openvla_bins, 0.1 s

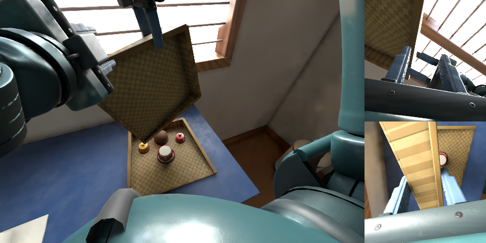R -73 -206 340, 15 61 78, 61 57 -56, 45. L -151 -129 242, -7 -59 81, -32 -75 -57, 45. Base. Camera 537, 0 -70 -71

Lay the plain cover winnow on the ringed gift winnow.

129 125 128 131 116 121 81 116 128 117 116 130 120 104 128 128 128
